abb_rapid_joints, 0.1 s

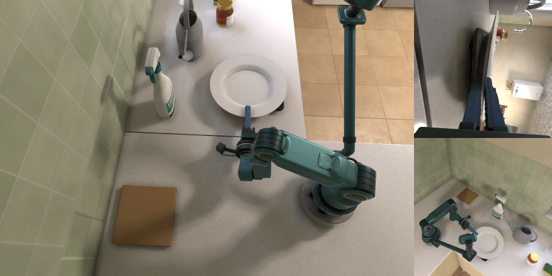R joints 14 65 125 -104 83 -80, 229 -278 38, -3 -99 -17, -1 -17 99, 5. Camera 316 175 793, 5 -42 -91, -100 -6 -3
MoveAbsJ [13.9,65.3,125.3,-103.5,82.8,-79.6], vmax, fine, tool0;
g_MoveTo 5.3;

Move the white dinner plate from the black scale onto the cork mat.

MoveAbsJ [13.7,62.9,126.8,-102.9,83.9,-80.4], vmax, fine, tool0;
g_MoveTo 0.0;
